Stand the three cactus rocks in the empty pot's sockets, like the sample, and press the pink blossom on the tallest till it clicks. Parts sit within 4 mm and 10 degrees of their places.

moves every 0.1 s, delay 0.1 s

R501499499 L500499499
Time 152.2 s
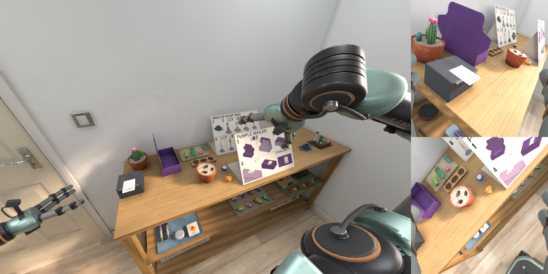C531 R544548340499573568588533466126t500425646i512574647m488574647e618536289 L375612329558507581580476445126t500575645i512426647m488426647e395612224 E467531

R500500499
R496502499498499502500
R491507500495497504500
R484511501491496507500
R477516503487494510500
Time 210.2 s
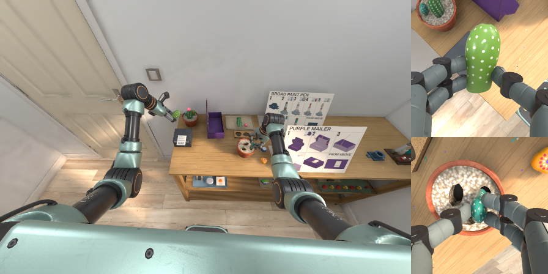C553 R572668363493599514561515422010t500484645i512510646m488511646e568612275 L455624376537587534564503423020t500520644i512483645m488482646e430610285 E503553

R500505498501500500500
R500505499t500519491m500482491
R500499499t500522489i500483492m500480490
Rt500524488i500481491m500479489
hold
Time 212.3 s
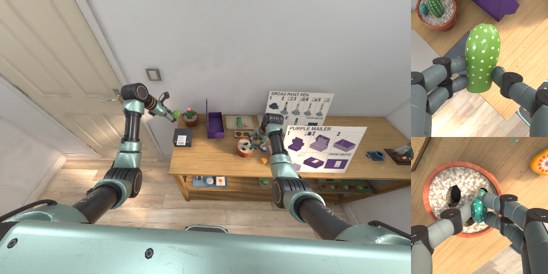C553 R572669363494599512563513423009t500484645i512510646m488511646e567611276 L455624376537587534564503423020t500520644i512483645m488482646e430610285 E503553

R500505498t500519491i500485493
R500498498t500522489i500483492m500480490
Rt500524488i500482491m500479489
hold
hold
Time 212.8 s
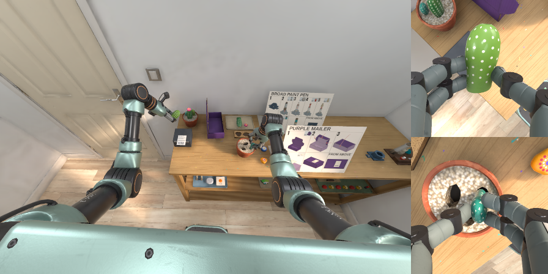C553 R572669363494599512563513424009t500484645i512510646m488511646e567611277 L455624376537587534564503423020t500520644i512483645m488482646e430610285 E503553

hold
hold
R500499498t500520490i500484493m500481491
R501501499t500518492i500486494m500483492
R501502499
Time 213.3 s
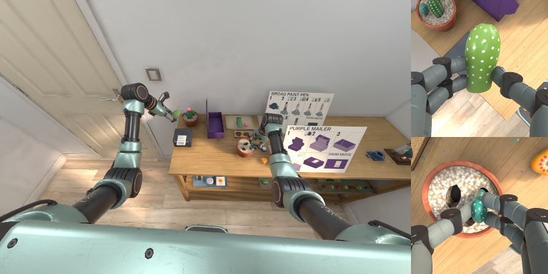C553 R572669363494599512563513424009t500484645i512510646m488511646e567611276 L455624376537587534564503423020t500520644i512483645m488482646e430610285 E503553

R500503499t500519491i500485493m500482492
R500504498t500522489i500483492m500480490
Rt500525487i500480490m500478489
R500503499t500526486m500477488
R500501499i500479490
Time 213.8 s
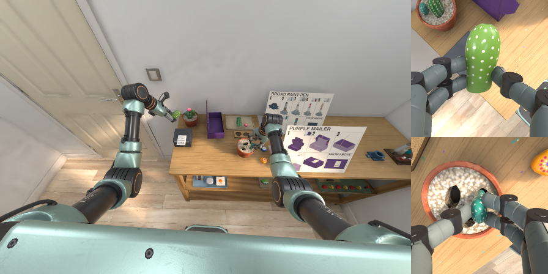C553 R572669364494599512563514424009t500485645i512510646m488511646e568611277 L455624376537587534564503423020t500520644i512483645m488482646e431610286 E503553

Rt500525487
hold
R499500498
hold
R499499499
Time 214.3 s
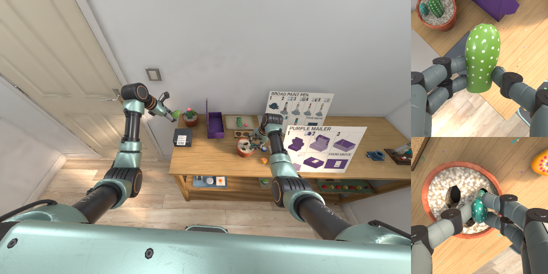C553 R572669363494599512563513424009t500485645i512510646m488511646e567611277 L456624376537587534564503423020t500520644i512483645m488482646e431610285 E503553

R499498501
R499499500
R500501499t500520491i500483492m500480491
R500502498t500517492i500486493m500483492
Rt500520491i500483492m500481491
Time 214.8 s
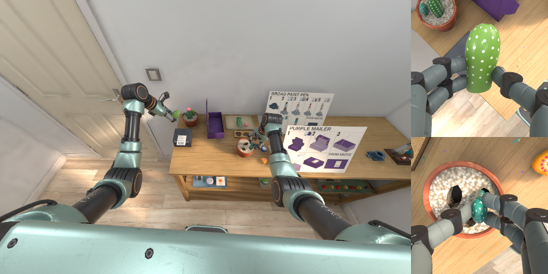C553 R572669364494599512563513424009t500485645i512510646m488511646e567611277 L455624376537587534564503423020t500520644i512483645m488482646e431610285 E503553

R501502498t500523489i500481491m500479490
R501502499t500526487i500480490m500477489
R502501499m500477488
hold
R503500498
